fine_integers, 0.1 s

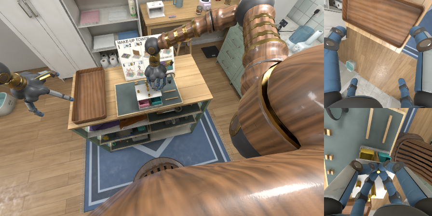R 582 -216 1015, -12 1 -99, -76 65 10, 7, tips 0 -13 177, 14 1 178, 1 14 178, -13 2 178. L 664 353 1160, 41 3 -91, -52 -81 -26, 195, tips 0 110 179, 110 0 179, 0 -110 179, -110 0 179. Camera 58 -24 1728, 45 -19 -87, -40 -91 -1
58153,-21622,101460,12742,-27525,-880,712,0,-1265,17691,1361,76,17783,87,1407,17829,-1322,209,17751,66351,35257,116028,-27946,8817,-5776,19540,0,10974,17884,10981,3,17880,0,-10975,17883,-10982,3,17879

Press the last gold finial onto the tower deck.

58020,-21530,101301,12738,-27442,-921,0,-100,1831,15340,-3061,-108,13880,30,-3096,13877,3161,42,13771,66520,35245,116043,-27947,8813,-5767,19540,0,10974,17884,10982,3,17879,0,-10975,17883,-10983,3,17879
